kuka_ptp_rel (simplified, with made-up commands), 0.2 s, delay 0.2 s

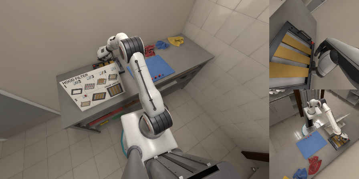R joints -7 50 71 -117 -42 75, 832 198 946, 39 -8 -92, 21 98 0, 13, tips 24 43 155, 24 92 156, 9 62 105, -14 57 93, -30 56 84. Torso joints 590. Base. Camera 6 137 1640, 47 -15 -87, -31 -95 0

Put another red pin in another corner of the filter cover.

PTP_REL {A1 3.88, A2 -3.30, A3 6.07, A4 3.81, A5 -0.16, A6 -5.62}
GRIP(12.8)
